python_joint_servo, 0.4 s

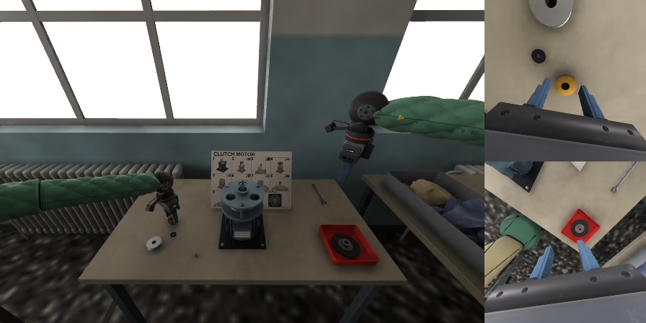R joints 115 65 -106 122 -78 90 5, 634 -328 372, 0 0 -100, 77 -64 0, 46. L joints 83 54 -104 100 81 -71 8, 762 333 38, 0 0 -100, 64 77 0, 55. Torso joints 681. Base. Head 0 30. Camera 153 0 704, 86 0 -51, 0 -100 0
right.servo_j([2.014, 1.135, -1.852, 2.128, -1.357, 1.576, 0.094])
right.gripper.move(0.046)
left.servo_j([1.444, 0.946, -1.815, 1.754, 1.422, -1.239, 0.145])
left.gripper.move(0.055)
torso.move(0.681)
base.move(0.000, 0.000, 0.000)
head.move(0.001, 0.525)

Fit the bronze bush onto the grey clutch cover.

right.servo_j([2.015, 1.136, -1.852, 2.129, -1.356, 1.576, 0.095])
left.servo_j([1.433, 0.944, -1.815, 1.751, 1.409, -1.228, 0.149])
left.gripper.move(0.015)
head.move(-0.002, 0.526)
